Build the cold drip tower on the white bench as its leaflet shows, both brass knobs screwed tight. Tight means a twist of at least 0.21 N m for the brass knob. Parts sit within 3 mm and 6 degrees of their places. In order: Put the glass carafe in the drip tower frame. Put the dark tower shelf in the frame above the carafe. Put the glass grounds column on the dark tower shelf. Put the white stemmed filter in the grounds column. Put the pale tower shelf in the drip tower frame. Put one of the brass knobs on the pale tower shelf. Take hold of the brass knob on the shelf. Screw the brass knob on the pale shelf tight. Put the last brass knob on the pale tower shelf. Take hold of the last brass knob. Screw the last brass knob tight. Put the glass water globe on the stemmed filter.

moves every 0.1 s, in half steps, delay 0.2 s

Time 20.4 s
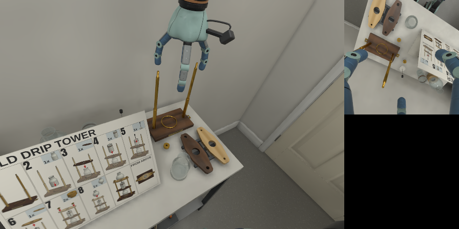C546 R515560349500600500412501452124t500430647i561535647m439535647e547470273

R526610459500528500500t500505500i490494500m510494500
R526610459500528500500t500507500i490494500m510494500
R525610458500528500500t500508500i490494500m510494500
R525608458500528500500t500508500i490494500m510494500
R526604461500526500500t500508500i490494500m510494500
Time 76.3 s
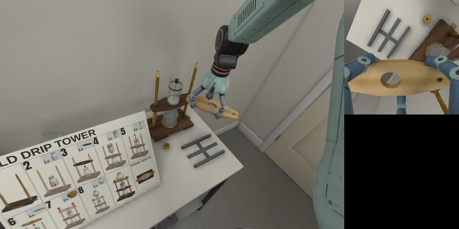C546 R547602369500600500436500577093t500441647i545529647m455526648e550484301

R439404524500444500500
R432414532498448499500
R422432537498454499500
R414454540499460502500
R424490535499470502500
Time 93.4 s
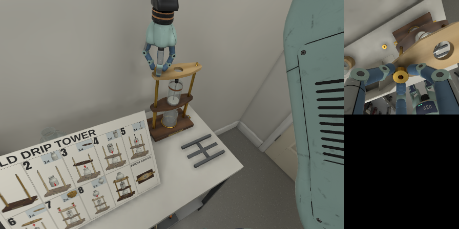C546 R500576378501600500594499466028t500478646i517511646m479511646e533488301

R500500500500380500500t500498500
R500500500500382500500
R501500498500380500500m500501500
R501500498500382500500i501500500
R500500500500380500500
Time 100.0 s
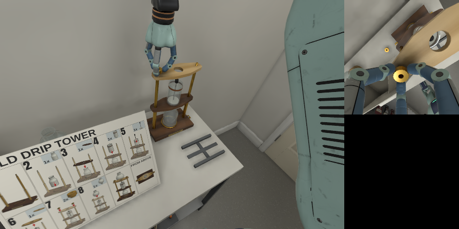C546 R500576378500600500584500446028t500478646i518510646m479511647e533488301

R501500498500382500500t500498500
R501500498500382500500t500498501m500501500
R500500500499382502500i502501501
R500500500499380502500
R500502500500380500500i501500500
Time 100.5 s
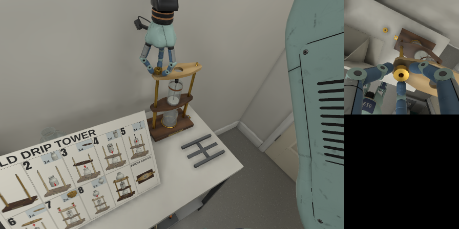C546 R500576377500600500585499552034t500475646i521512646m478512647e533488301

R500500500500380500500
R500500500500382500500
R502500501500380500500
R500500500500382500500
R500500500500382500500
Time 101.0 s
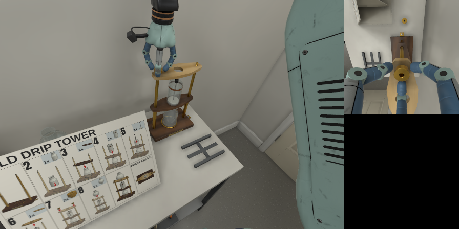C546 R500576377500600500489500599035t500474647i522513646m478513647e533488301

R500500500499382502500
R500500500499382502500
R500500500502380501500
R500500500502382501500
R500500500500382500500
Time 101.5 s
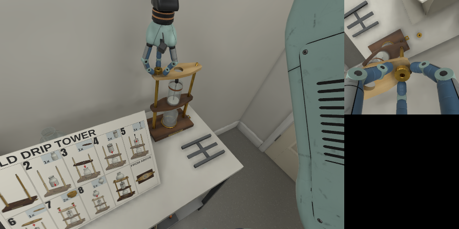C546 R500576377500600500406500533035t500474647i522513646m478513647e533488301

R500502500500380500500
R500502500500380500500
R500500500500382500500
R500500500502382501500
R500500500502382501500
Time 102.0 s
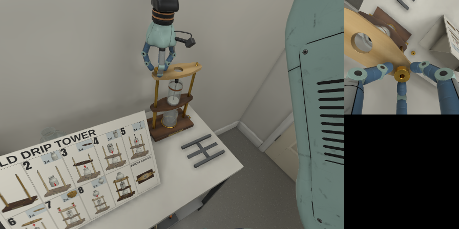C546 R500576377500600500429500429035t500474647i522513646m478513647e533488301

R500500500500390500500
R500500500500434500500
R500500500500478500500
R500500500500496500500
R500500500
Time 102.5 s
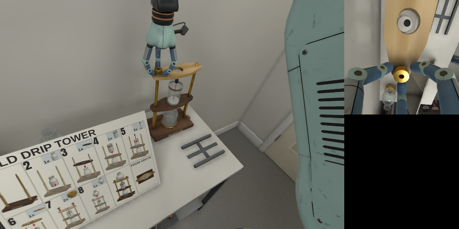C546 R500576377500600500517500402035t500474647i522513646m478513647e533488301

hold
Rt500505500i496498500m504497500
R500500500500502500500
R500500500500506500500t500505500i496498500m505497500
R500500500500516500500t500505500i496498500m505497500
R500500500500530500500t500502500i496498500m501500500
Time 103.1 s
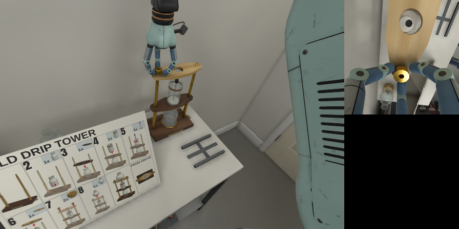C546 R500576377500600500519500402029t500478647i520511646m480511647e533488301

R500500500500566500500t500504498i496498498m505497497
R502500501500598500500t500509496i490495495m511492494
R500500500500614500500t500511495i487494493m514490492
R501500498500616500500t500511495i486493493m515489492
R501500498498618499500t500512494i484492492m516489491
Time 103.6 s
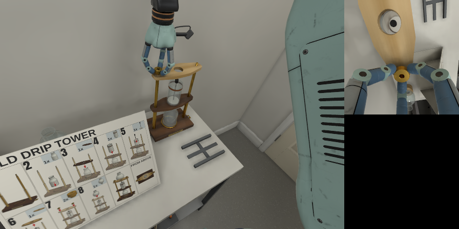C546 R500576377500600500470500405024t500481647i517509646m482511647e533488301

R500500500498616499500t500513494i484492491m517489490
R500500500500618500500
R500498500500616500500
R500500500498618499500
R500500500498616499500
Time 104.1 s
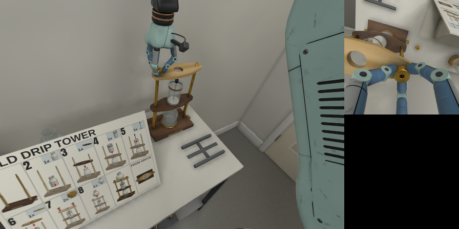C546 R500576377500600500401500483022t500482646i517509646m483510646e533488301

R500498500500616500500
R500498500500618500500i483493491
R500500500500618500500
R500500500500616500500
R499498502498618499500
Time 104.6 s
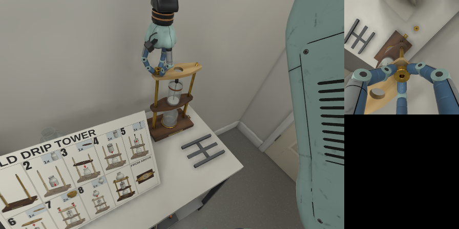C546 R499576377500600500441500581022t500482646i517509646m483510646e533488301

R501500503498616499500
R502500501500616500500
R502498501501616498500
R502500501500618500500
R502500501500618500500i483494492m516489491
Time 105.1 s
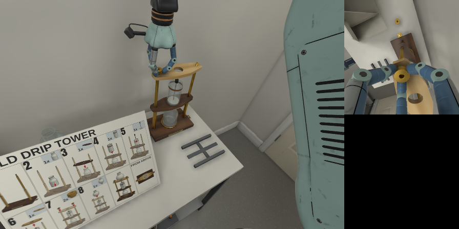C546 R499576377500600500546500589022t500482646i517509646m483510646e533488301

R502498501500616500500
R502500501499616497500
R502500501498618499500
R502498501500616500500
R503498499501616498500
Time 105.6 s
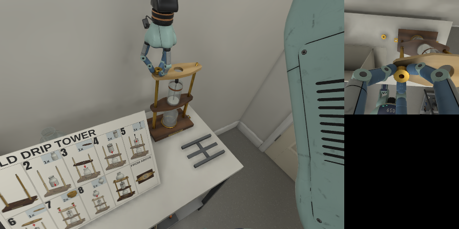C546 R499576377500600500600500498022t500481646i516509646m483509646e533488301

R501500498501608498500
R500500500500568500500
R500498500500524500500
Rt500511494i487495493m515491492
Rt500509496i489496495m512493494
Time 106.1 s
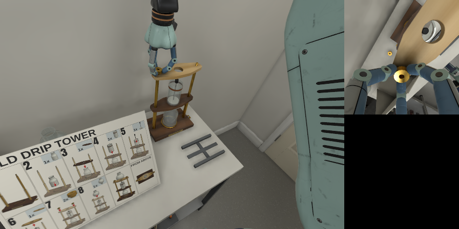C546 R499576377500600500557500418022t500482646i516510646m482509646e533488301

Rt500507497i492497496m509494495
R501500498500494500500t500502499i497499499m503498499
R501500498500482500500t500499500i501500500m499500500
R500500500500444500500t500497500i502501500m498501500
R500500500500404500500t500496500i504502500m496503500
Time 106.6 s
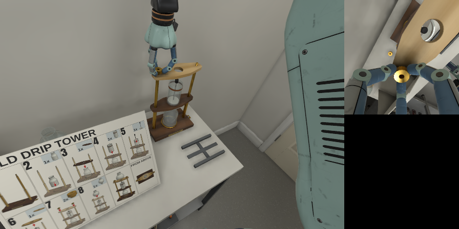C546 R499576377500600500559500419024t500481646i517510646m481510647e533488301

R500500500500386500500t500494500i505503500m496504500
R500500500500382500500t500496500i504502500m498502500
R500500500500380500500i502501501
R500500500499382502500
R500500500499382502500
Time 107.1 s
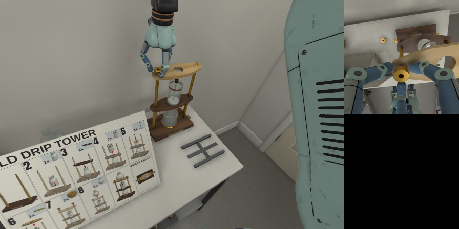C546 R499576377501600500600499500036t500474646i522513646m477513647e533488301

R500500500500382500500
R500500500502382501500
R500500500501380503500
R502500501500382500500
R500500500500382500500
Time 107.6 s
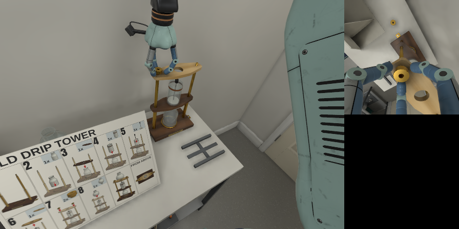C546 R499576377500600501544500590036t500474646i522513647m477513647e533488301

R500500500500382500500
R500500500500382500500
R500500500500382500500
R500500500500380500500
R500500500500382500500
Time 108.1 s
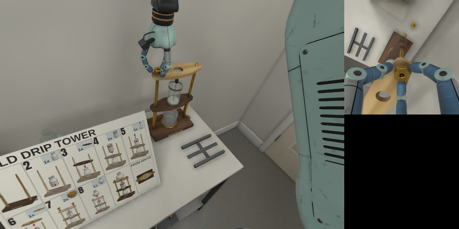C546 R500576377500600500438500579036t500474646i522513647m477513647e533488301

R500500500500384500500
R500500500500382500500
R500500500500380500500
R500500500502382501500
R500500500502384501500
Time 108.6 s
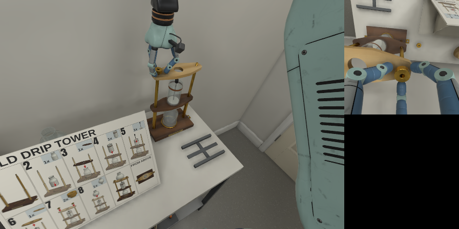C546 R500576377500600500403500478036t500474646i522513647m477513647e533488301

R500500500500382500500
R500500500500382500500
R500500500500382500500
R500500500500390500500
R500500500500432500500
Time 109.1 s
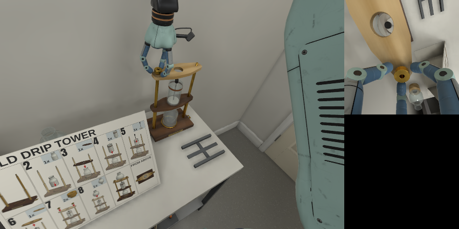C546 R500576377500600500478500403036t500474646i522513647m477513647e533488301

hold
hold
hold
Rt500505500i495497500m505498500
R500500500500506500500
R500500500500516500500t500505500i495497500m505498500
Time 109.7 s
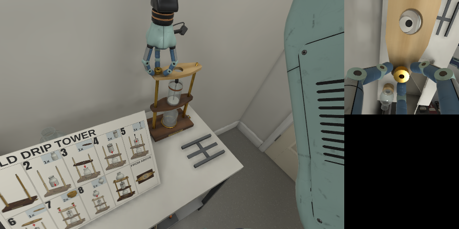C546 R500576377500600500519500402036t500474646i522513647m477513647e533488301

R500500500500530500500t500505500i496497500m505497500
R500500500500564500500t500501499i497498498m503498498
R500500500500600500500t500505498i492496496m507495496
R500500500500614500500t500508496i487494493m511491493
R500500500500616500500t500511495i484493492m514489492
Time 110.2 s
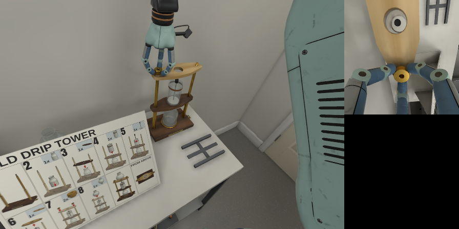C546 R500576377500600500481500402025t500480646i518509647m482512647e533488301

R500500500500616500500t500512494i483492491m515488491
R500498500500616500500i483492491m516488491
R499498502498616499500
R499498502498618499500
R500498500500618500500i482493491m515488491
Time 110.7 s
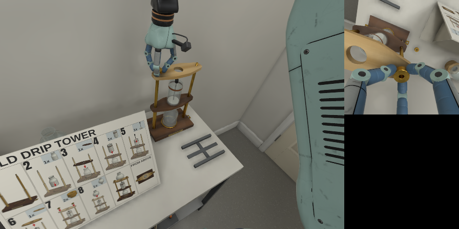C546 R499577377500600500404500472022t500481645i516509646m484511646e533488301

R502498501500618500500
R502498501500616500500
R502498501500614500500
R502498501500616500500
R502498501498618499500
